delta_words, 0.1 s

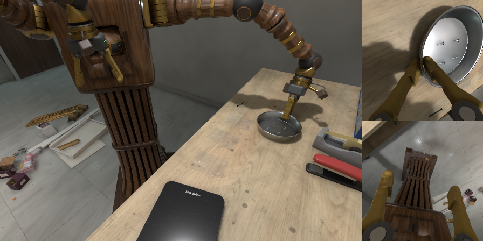R -252 240 525, 0 100 0, -99 0 -13, 100. L 378 475 609, -29 90 -31, -61 -43 -67, 3. Camera 499, -4 61 79, 100 6 0

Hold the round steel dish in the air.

R right 8 down 3 near 1 ccw 1 tipright 1 close 40 L up 14 close 3
